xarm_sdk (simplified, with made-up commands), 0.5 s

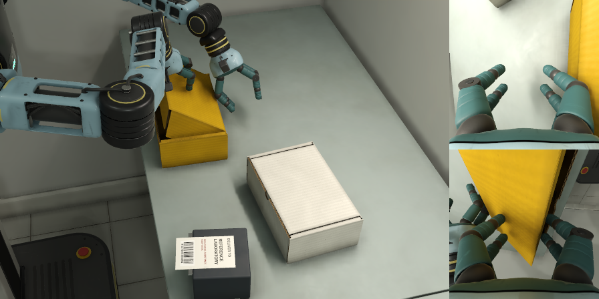R 458 28 144, 21 33 -92, -98 7 -20, 61, tips 19 -37 131, 19 40 131, -19 37 131, -19 -37 131. L 635 12 75, 34 -44 -83, -91 6 -40, 58, tips 19 37 131, 19 -37 132, -19 -37 131, -19 37 131. Base. Camera 301 -1129 1003, 18 71 -68, 97 -25 -1
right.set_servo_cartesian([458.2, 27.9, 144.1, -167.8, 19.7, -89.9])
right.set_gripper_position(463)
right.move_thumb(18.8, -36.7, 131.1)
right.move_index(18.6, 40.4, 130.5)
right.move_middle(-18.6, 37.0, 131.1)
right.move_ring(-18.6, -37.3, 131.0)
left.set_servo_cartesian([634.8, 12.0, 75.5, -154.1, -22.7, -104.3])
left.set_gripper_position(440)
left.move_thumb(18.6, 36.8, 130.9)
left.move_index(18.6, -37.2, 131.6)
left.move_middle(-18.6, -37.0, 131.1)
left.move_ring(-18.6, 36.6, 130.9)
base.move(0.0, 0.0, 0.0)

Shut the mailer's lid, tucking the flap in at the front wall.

right.set_servo_cartesian([447.5, 28.4, 120.0, -156.3, 18.7, -86.1])
right.set_gripper_position(349)
right.move_thumb(19.2, -36.5, 131.1)
right.move_index(18.6, 33.3, 131.2)
right.move_middle(-18.6, 36.6, 130.8)
right.move_ring(-18.6, -36.9, 131.2)
left.set_servo_cartesian([634.7, 11.8, 75.5, -154.2, -22.7, -104.3])
left.set_gripper_position(442)
left.move_thumb(18.6, 36.9, 130.9)
left.move_index(18.6, -37.6, 130.8)
left.move_middle(-18.6, -37.2, 131.1)
left.move_ring(-18.6, 37.3, 131.0)
base.move(0.3, -0.1, 0.0)
